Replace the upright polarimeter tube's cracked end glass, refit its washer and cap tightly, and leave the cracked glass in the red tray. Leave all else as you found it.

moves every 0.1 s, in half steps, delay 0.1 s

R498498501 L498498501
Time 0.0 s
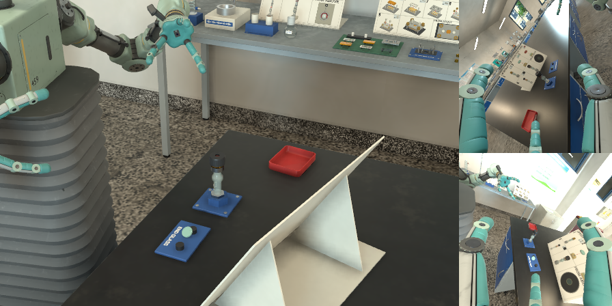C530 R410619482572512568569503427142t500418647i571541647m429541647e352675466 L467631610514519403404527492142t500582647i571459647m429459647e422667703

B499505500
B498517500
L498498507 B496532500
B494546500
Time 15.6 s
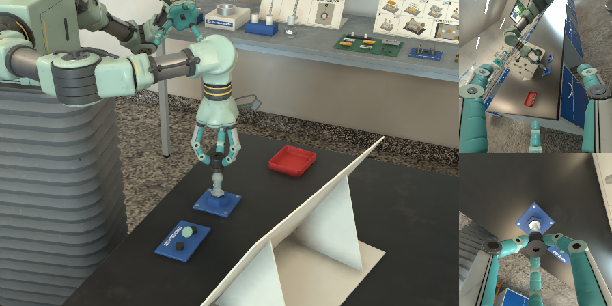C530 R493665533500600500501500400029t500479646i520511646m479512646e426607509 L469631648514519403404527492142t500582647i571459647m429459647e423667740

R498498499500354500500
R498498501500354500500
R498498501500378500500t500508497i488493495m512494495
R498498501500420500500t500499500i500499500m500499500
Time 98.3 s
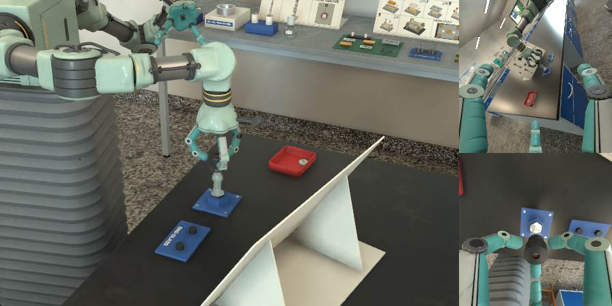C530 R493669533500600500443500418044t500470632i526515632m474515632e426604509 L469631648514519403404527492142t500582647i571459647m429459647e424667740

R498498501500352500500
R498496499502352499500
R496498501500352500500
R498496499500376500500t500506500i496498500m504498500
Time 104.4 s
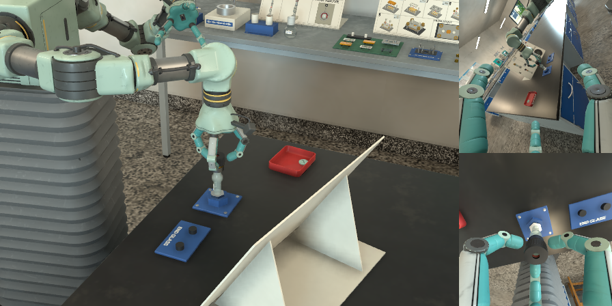C530 R493669533500600500415500448044t500470633i526515633m474515633e426605509 L469631648514519403404527492142t500582647i571459647m429459647e423667740

R496498501500350500500
R498498499500350500500
R498498499500352500500
R498496499500352500500
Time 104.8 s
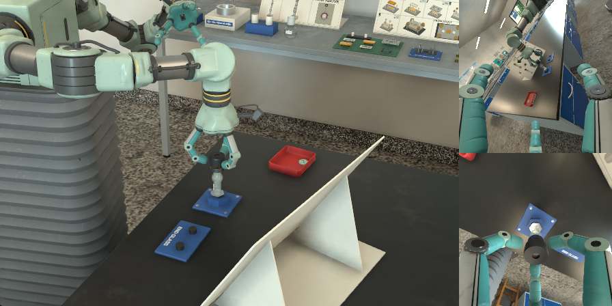C530 R493669533500600500480500402044t500470633i526515633m474515633e426603509 L469631648514519403404527492142t500582647i571459647m429459647e423667740

R498496501500360500500t500505500i496498500m504498500
R498498501500396500500t500506500i496497500m505498500
R498498501500438500500i496497500m505498500
Rt500504500i496497500m505498500
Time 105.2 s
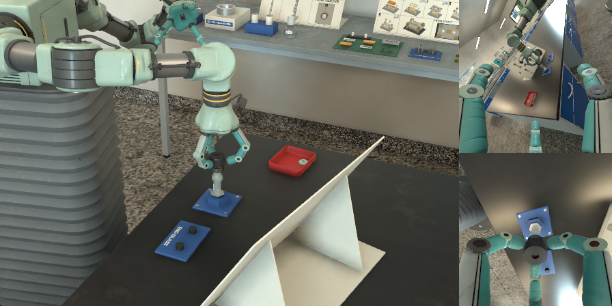C530 R493669533500600500548500412036t500475633i523513633m477513633e426601510 L469631648514519403404527492142t500582647i571459647m429459647e423667740

R498498499500500500500t500503500i495497500m505497500
R498498501500544500500t500498500i498499500m500500499
R498498501500588500500t500501498i496498497m504497497
R496498501500622500500t500505496i492496494m508495494
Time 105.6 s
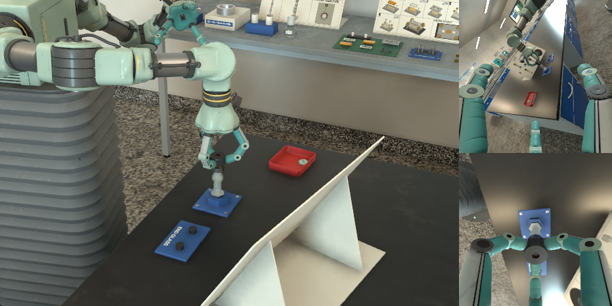C530 R493669533500600500544500410033t500475633i521511634m479512633e426602510 L469631648514519403404527492142t500582647i571459647m429459647e423667740

R496498499500638500500i493497495
R496496499500642500500i492496496m509495495
R496496501500644500500t500506497i491496495m510495495
R498496501499644498500i490495495m510494495
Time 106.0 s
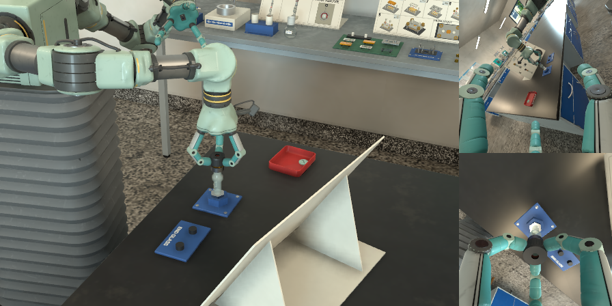C530 R492669533499600500472500404030t500476632i520511632m480511632e426604509 L469631648514519403404527492142t500582647i571459647m429459647e423667740

R498496501499644498500
R498496501499644498500
R498496501500644500500m510494494
R498496501500644500500e505524503
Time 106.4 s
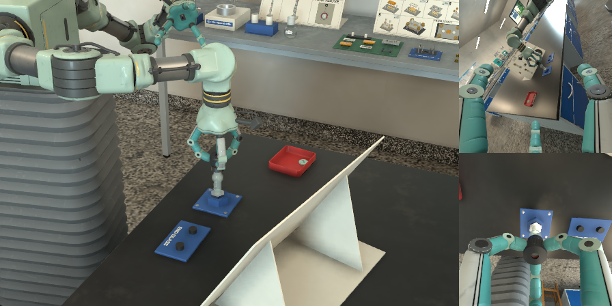C530 R493669533500600500412500452030t500476632i520510632m480511632e426606509 L469631648514519403404527492142t500582647i571459647m429459647e423667740

R498496501500638500500
R498496501500602500500
hold
hold
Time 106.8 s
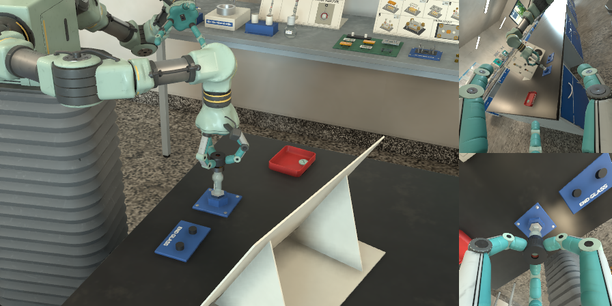C530 R493669533500600500402500519030t500476632i520510632m480511632e426609509 L469631648514519403404527492142t500582647i571459647m429459647e424668740

Rt500504498i494498497m507496497
hold
hold
R496496499500546500500t500506497i491496495m510494494
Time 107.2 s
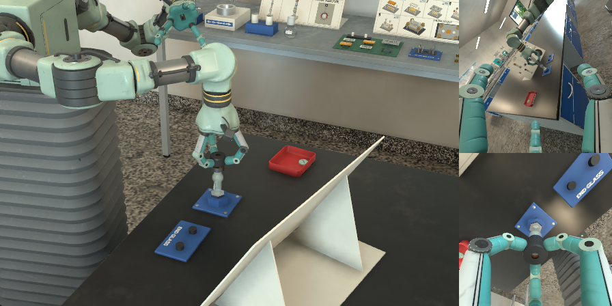C530 R493669533500600500403500524030t500476632i520511632m480511633e426609509 L469631648514519403404527492142t500582647i571459647m429459647e424668740

R498498499500592500500t500507496i490495494m510493493
R498498499500632500500
R498496501500646500500
R498496501500650500500t500508495i488494493m512492492
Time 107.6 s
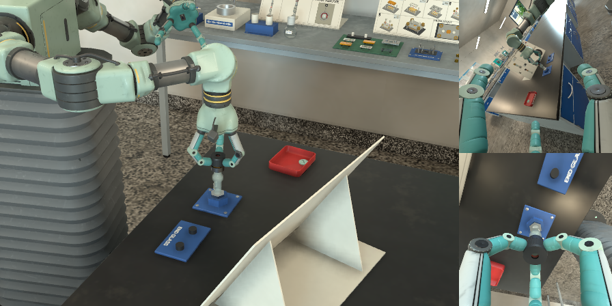C530 R493669533500600500432500573030t500476632i520510632m480511632e426611508 L469631648514519403404527492142t500582647i571459647m429459647e424668740

R496496501500650500500t500509495i487494492m513491491
R496496501500650500500t500507496i490495494m510493493
R496496501500652500500
R498496499500652500500
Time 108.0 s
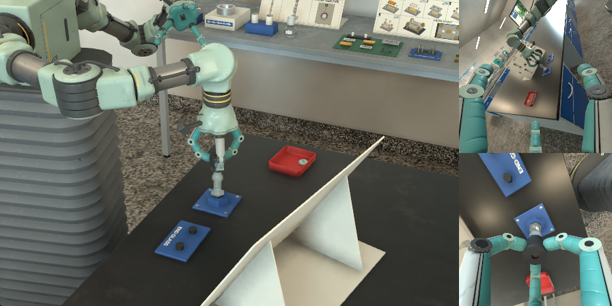C530 R493669533500600500507500600030t500476632i521510632m481512632e426614508 L469631648514519403404527492142t500582647i571459647m429459647e424668740

R498496499500646500500t500508496i487495493m511491493e507532508
R498496499500606500500t500509495i485495492m511489492
R498496501500562500500t500511494i482495490m512488490
Ri481497490m511487490
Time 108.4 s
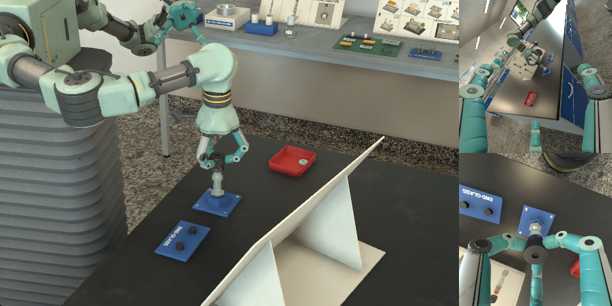C530 R493669533500600500565500576031t500476632i523507632m483514632e427618509 L469631648514519403404527492142t500582647i571459647m429459647e423667740

Rm511486490
Rm510485490
hold
Rt500506497i491498495m506493495
R498496499500500500500t500501500i499500500m501500500
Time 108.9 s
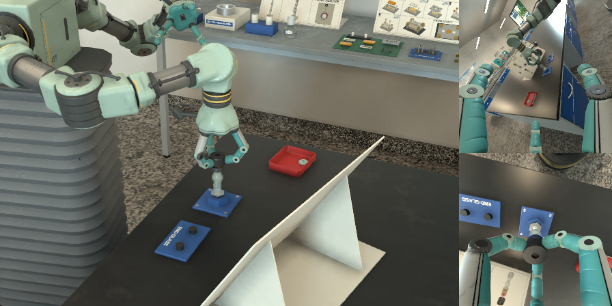C530 R493669533500600500568500574031t500476632i522507632m482514632e427619509 L469631648514519403404527492142t500582647i571459647m429459647e423667740

R498496499500498500500t500498500i501501500m499501500
R496498499500496500500t500497500i502502500m497501500
R496492501500496500500t500496500i503502500m496501500
R496480501t500493501i506506501m491502501
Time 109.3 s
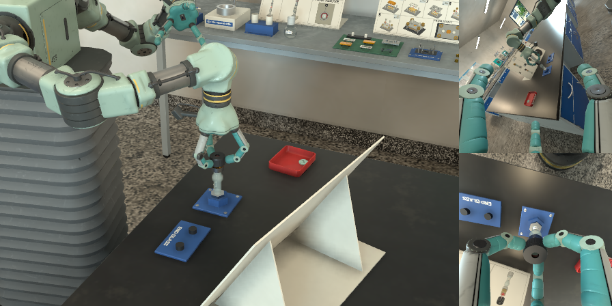C530 R493669533500600500566500575036t500473632i525508632m480516632e427618509 L469631648514519403404527492142t500582647i571459647m429459647e423667740

R496462501498498494500t500491506i512511511m484506511
R492446502494496487500t500480514i516514514m480508514
R485436504491494478500
R475436507487492468500i507506505m492503505
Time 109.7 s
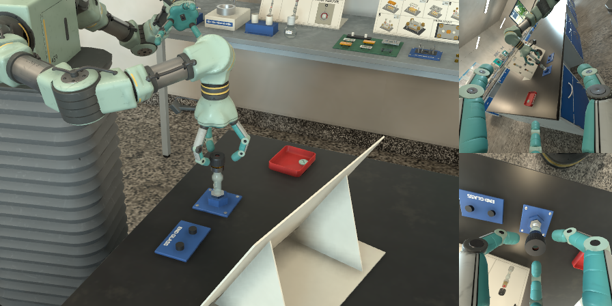C530 R492662533505600498565498576075t500455645i540521645m461524645e425615507 L469631648514519403404527492142t500582647i571459647m429459647e423667740

R465444508485490463500
R455452511484490459500
R450458515483490457500
R444466516483490457500
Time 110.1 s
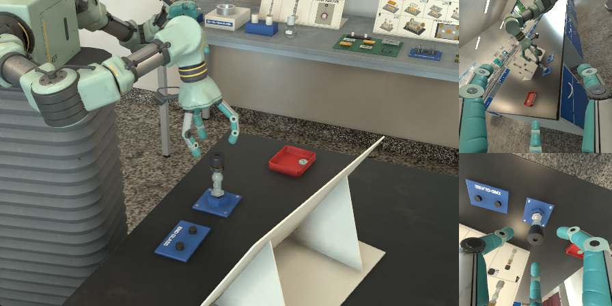C530 R487654535527596490559491580081t500452647i542523646m458524646e416614499 L469631648514519403404527492142t500582647i571459647m429459647e423667740

R443468519483490457500
R442472517484490459500
R449476517486490465500
R458480512490492472500
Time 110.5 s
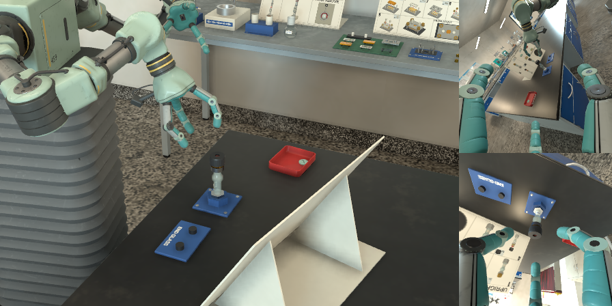C530 R479649537549586484552486584081t500452647i542523646m458524646e407615493 L469631648514519403404527492142t500582647i571459647m429459647e423667740

R472486510493494481500
hold
R492496502499498496500
hold
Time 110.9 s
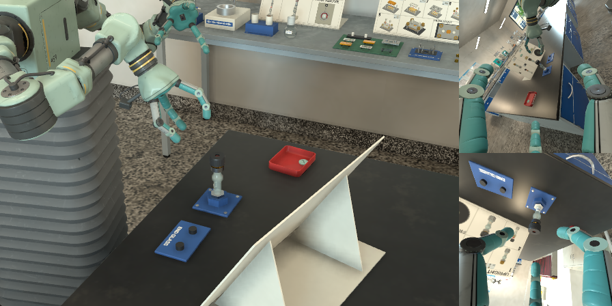C530 R476648538556581483549484586081t500452647i542523646m458524646e404616492 L469631648514519403404527492142t500582647i571459647m429459647e423667740

hold
hold
hold
hold
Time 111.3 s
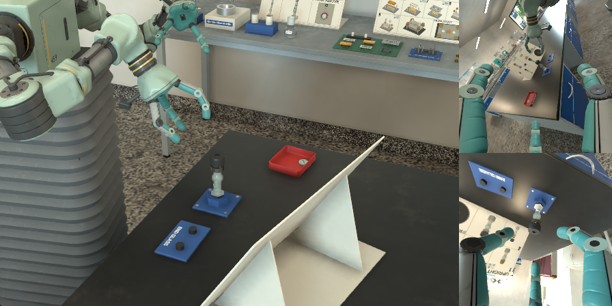C530 R476648538556581483549484586081t500452647i542523646m458524646e404616492 L469631648514519403404527492142t500582647i571459647m429459647e423667740

hold
hold
hold
hold
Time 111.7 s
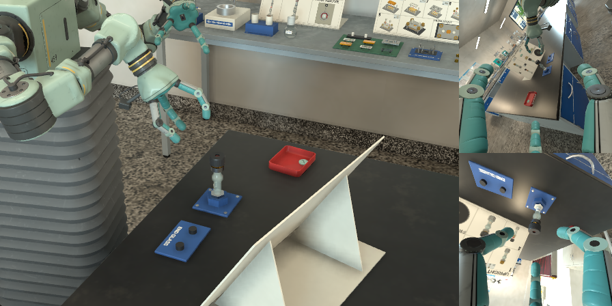C530 R476648538556581483549484586081t500452647i542523646m458524646e404616492 L469631648514519403404527492142t500582647i571459647m429459647e423667740

hold
hold
hold
hold
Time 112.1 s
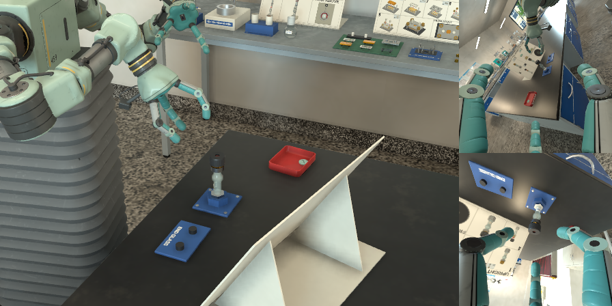C530 R476648538556581483549484586081t500452647i542523646m458524646e404616492 L469631648514519403404527492142t500582647i571459647m429459647e423667740

done
